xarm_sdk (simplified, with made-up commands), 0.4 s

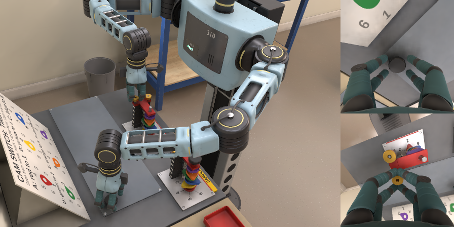R 335 -70 149, 0 0 -100, 40 92 0, 0, tips 19 -4 130, 19 6 131, -19 6 131, -19 -4 131. L 573 173 33, 0 0 -100, -76 -65 0, 38, tips 19 27 131, 19 -27 131, -19 -28 131, -19 28 131. Camera 853 699 887, -50 -56 -65, -79 60 9
right.set_servo_cartesian([335.2, -69.6, 148.5, 180.0, -0.1, 156.4])
right.set_gripper_position(0)
right.move_thumb(19.0, -4.3, 130.0)
right.move_index(18.6, 5.8, 130.5)
right.move_middle(-18.6, 6.0, 130.6)
right.move_ring(-18.6, -4.2, 130.7)
left.set_servo_cartesian([573.2, 173.3, 32.8, -179.9, -0.1, -49.8])
left.set_gripper_position(288)
left.move_thumb(18.6, 27.1, 130.7)
left.move_index(18.6, -27.0, 131.1)
left.move_middle(-18.6, -27.5, 131.0)
left.move_ring(-18.6, 27.6, 130.9)

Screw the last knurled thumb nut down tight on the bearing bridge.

right.set_servo_cartesian([335.5, -68.8, 141.7, 180.0, 0.4, 156.4])
right.move_thumb(18.9, 10.5, 122.1)
right.move_index(18.6, -16.9, 116.7)
right.move_middle(-18.6, -16.7, 116.8)
right.move_ring(-18.6, 18.7, 116.8)
left.set_servo_cartesian([573.2, 172.7, 29.0, -179.9, -0.2, -49.8])
left.move_index(18.6, -26.4, 131.2)
left.move_middle(-18.6, -27.7, 130.9)
left.move_ring(-18.6, 27.4, 131.0)
